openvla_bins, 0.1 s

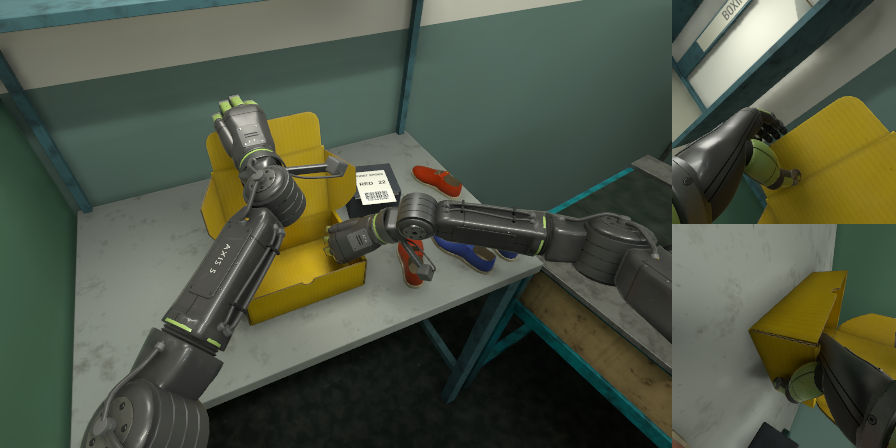R 14 49 842, -20 2 98, -88 43 -18, 3, tips 15 34 124, 21 54 125, 5 52 123, -12 49 121, -28 51 109. L -152 -153 686, -32 -7 95, 24 96 15, 60, tips 15 -9 124, 21 -84 125, 3 -84 125, -12 -85 122, -28 -87 110. Base. Camera 657, 1 -71 -71

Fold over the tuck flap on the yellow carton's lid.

128 128 128 128 128 128 0 126 114 135 129 136 133 128 132 130 127 130 130 128 128 128 129 129 135 137 124 132 159 128 128 128 128 128 128 128 128 128 128 128 128 128 128 128 128 128 128
